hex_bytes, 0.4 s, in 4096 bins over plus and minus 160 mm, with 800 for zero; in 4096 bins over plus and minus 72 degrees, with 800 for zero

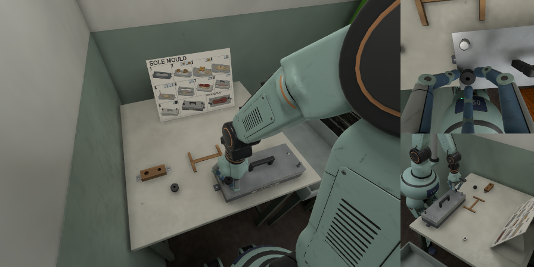R 101 586 284, 0 100 1, 96 0 -27, 33, tips 0 -24 146, 24 9 146, -20 15 146. Base. Head -19 50. Camera 1526, 0 76 65, 100 0 0

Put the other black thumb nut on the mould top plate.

800803689800800800B898007F48017FA8177FF800800800800800800800800
